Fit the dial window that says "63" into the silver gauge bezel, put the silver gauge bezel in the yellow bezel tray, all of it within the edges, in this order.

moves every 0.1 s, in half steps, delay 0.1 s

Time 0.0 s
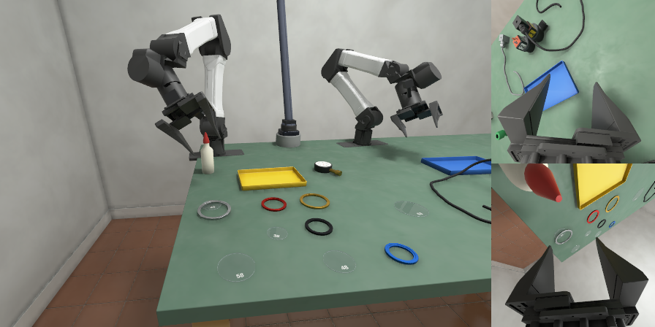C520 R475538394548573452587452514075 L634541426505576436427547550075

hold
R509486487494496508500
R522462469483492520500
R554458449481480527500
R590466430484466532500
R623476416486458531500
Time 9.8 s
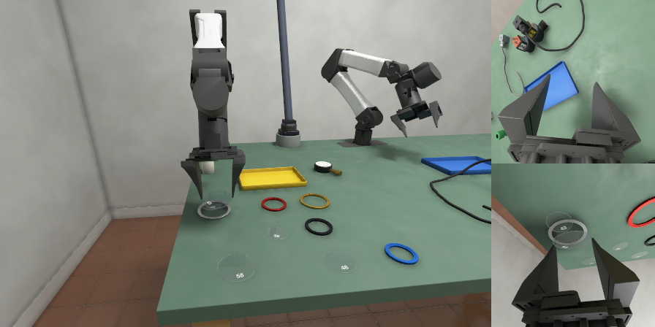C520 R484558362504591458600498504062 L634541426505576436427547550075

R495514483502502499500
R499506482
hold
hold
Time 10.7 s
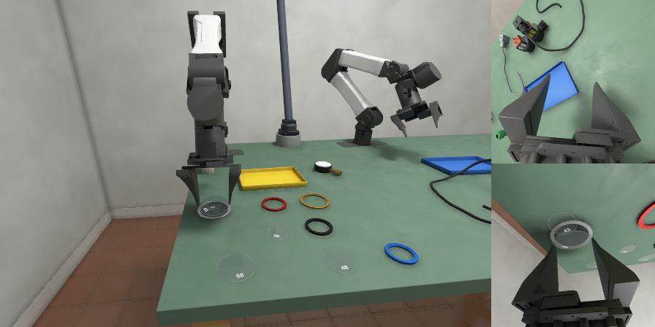C520 R483561360503592460600498502062 L634541426505576436427547550075

hold
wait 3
R499504488
R498506486
hold
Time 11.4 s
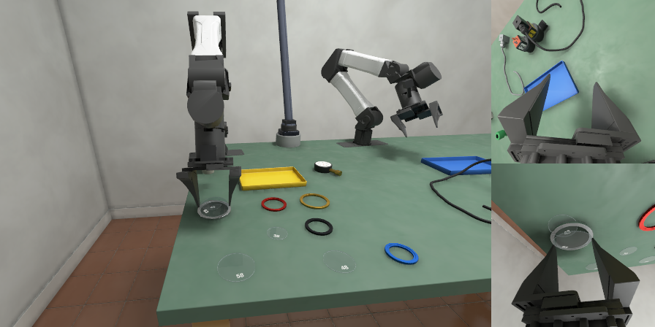C520 R482562361503592461600498503062 L634541426505576436427547550075

R497508484
hold
hold
R499504484
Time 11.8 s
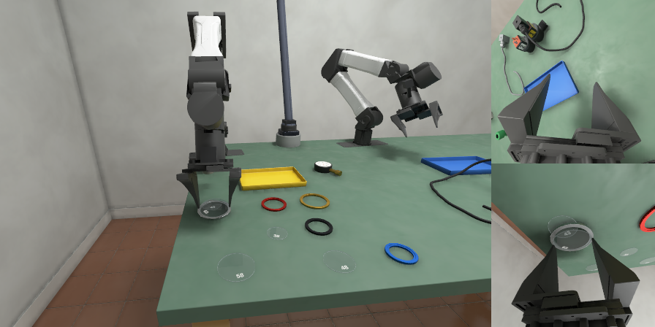C520 R482563361503592462600498502062 L634541426505576436427547550075

hold
hold
R497504484499500498500
R497506484
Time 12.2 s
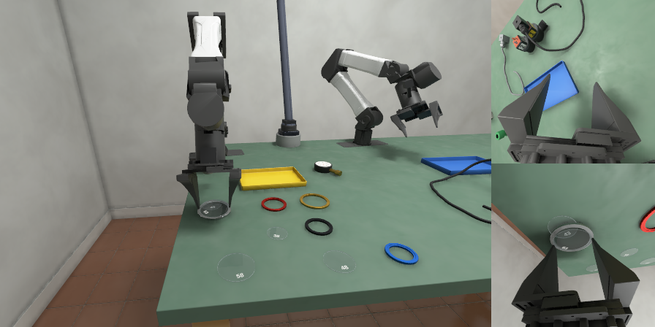C520 R482563360503592462600498502062 L634541426505576436427547550075

R499506484
R499506484
R497506484
hold
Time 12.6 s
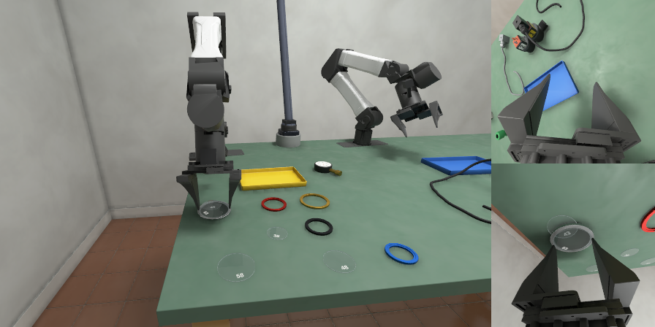C520 R483563360503592462600498502062 L634541426505576436427547550075

R497504484
hold
hold
hold
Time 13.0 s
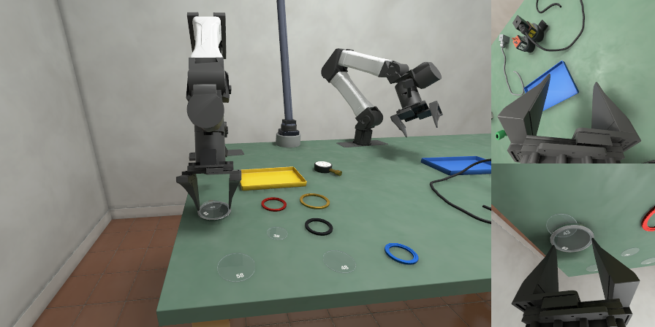C520 R483563359503592462600498502062 L634541426505576436427547550075

hold
hold
R497506488499500498510
R497506488499500498503
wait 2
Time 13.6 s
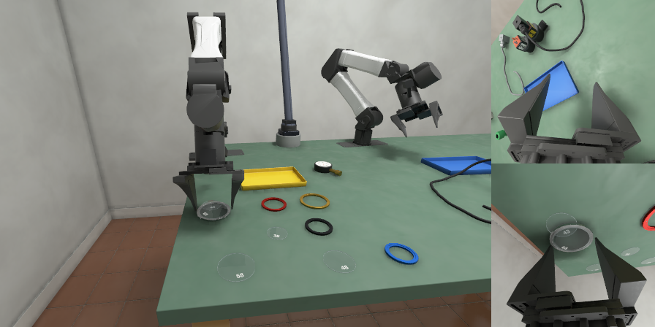C520 R482563359503592462600498502072 L634541426505576436427547550075

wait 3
R500478485493500498500
R501454481483500499510
R501444477468498497500
R502436470453498495500
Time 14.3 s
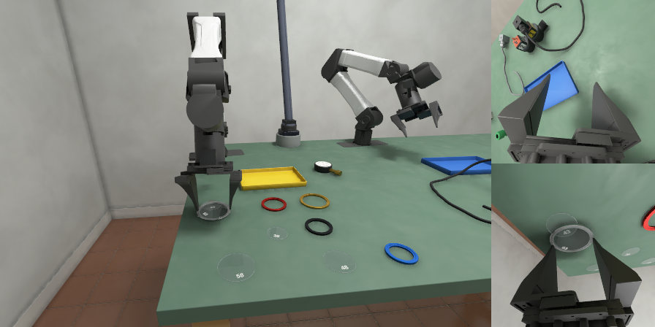C520 R482563359503592462600498502069 L634541426505576436427547550075

R501436466440496495500
R499446469440496495500
R498464478447496497500
R496484493
